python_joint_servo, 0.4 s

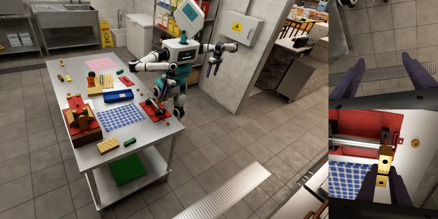R joints 87 71 -74 119 -99 113 -45, 388 -399 190, 4 -30 -95, 100 0 4, 24. L joints 107 36 -81 112 111 -102 80, 372 125 266, 0 0 -100, -1 100 0, 80. Torso joints 399. Base. Camera 1311 -1071 1005, -61 47 -63, 54 84 10
right.servo_j([1.513, 1.238, -1.287, 2.082, -1.727, 1.976, -0.788])
right.gripper.move(0.024)
left.servo_j([1.874, 0.632, -1.413, 1.953, 1.935, -1.782, 1.388])
left.gripper.move(0.080)
torso.move(0.399)
base.move(0.000, 0.000, 0.000)

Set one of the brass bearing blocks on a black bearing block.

right.servo_j([1.494, 1.245, -1.294, 2.091, -1.741, 1.957, -0.784])
right.gripper.move(0.000)
left.servo_j([1.874, 0.634, -1.413, 1.955, 1.935, -1.782, 1.388])
